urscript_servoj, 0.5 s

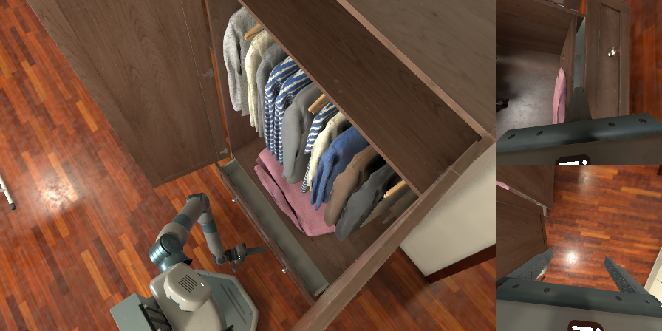R joints -6 122 13 80 121 -100 -1, 455 -636 980, 0 0 -100, 0 -100 0, 128. L joints 41 32 -125 94 -57 -75 -124, 486 132 316, 89 -33 -30, -37 -18 -91, 0. Torso joints 421. Camera 183 -291 2599, 21 36 -91, 82 -56 -3
servoj([-0.1019, 2.1235, 0.2333, 1.4046, 2.1043, -1.7531, -0.0212]) # right
rq_move(0) # right
servoj([0.7087, 0.5672, -2.1835, 1.6438, -0.9962, -1.3005, -2.1566]) # left
rq_move(255) # left
set_torso([0.421])

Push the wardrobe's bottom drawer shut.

servoj([-0.1013, 2.1233, 0.2331, 1.4059, 2.1042, -1.7529, -0.0202]) # right
servoj([0.7221, 0.4611, -2.1634, 1.4241, -0.8347, -1.1473, -2.1967]) # left
